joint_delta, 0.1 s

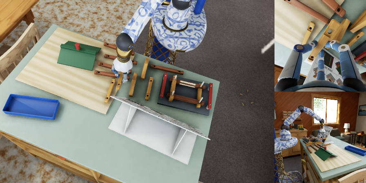R joints 28 38 -9 90 5 52 -118, 484 -299 115, 0 -4 -100, 18 98 -4, 22, tips 0 -17 149, 16 13 147, -15 13 147. Torso joints 572. Base. Camera 1101 -265 1022, -51 5 -86, -3 100 7

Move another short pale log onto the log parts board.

R552564506418503512459485t500526486i494482494m504484496
